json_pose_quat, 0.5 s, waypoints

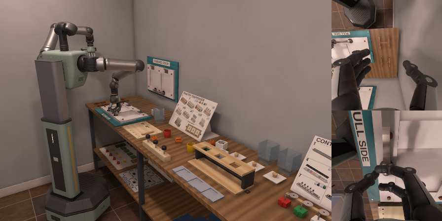R 320 -241 890, 0 1 -100, 88 -48 0, 34, tips 0 -27 145, 23 -13 126, 0 25 147, -23 -13 126. L 578 191 1272, -1 0 -100, 63 77 -1, 76, tips 0 48 145, 23 -46 147, 0 -46 146, -23 -46 147. Base. Camera -1442 -1523 1619, 86 39 -32, 41 -91 0
{"right": {"position": [0.320, -0.241, 0.890], "rotation": [0.003, -0.860, -0.510, -0.002], "gripper": 0.034, "thumb": [0.000, -0.027, 0.145], "index": [0.023, -0.013, 0.126], "middle": [0.000, 0.025, 0.147], "ring": [-0.023, -0.013, 0.126]}, "left": {"position": [0.578, 0.191, 1.272], "rotation": [0.006, -0.336, -0.942, 0.003], "gripper": 0.076, "thumb": [0.000, 0.048, 0.145], "index": [0.023, -0.046, 0.147], "middle": [0.000, -0.046, 0.146], "ring": [-0.023, -0.046, 0.147]}, "base": [0.000, 0.000, 0.000]}

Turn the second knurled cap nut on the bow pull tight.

{"right": {"rotation": [0.004, -0.860, -0.510, -0.002], "gripper": 0.003, "thumb": [0.000, -0.015, 0.145], "middle": [0.000, 0.014, 0.146]}, "left": {"thumb": [0.000, 0.048, 0.144]}}
